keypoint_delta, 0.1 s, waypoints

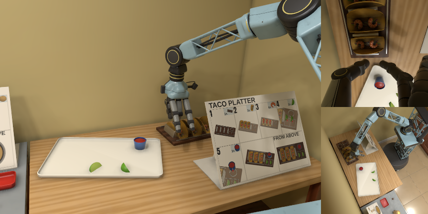R 72 489 1125, -3 100 7, 35 8 -93, 27, tips 0 -26 176, 30 125 157, 0 24 178, -30 124 157. Camera 1461, 1 37 93, 100 -4 0

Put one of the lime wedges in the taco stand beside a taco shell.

R472499449493485544463501531t500500500i500499501m500500500r500500500
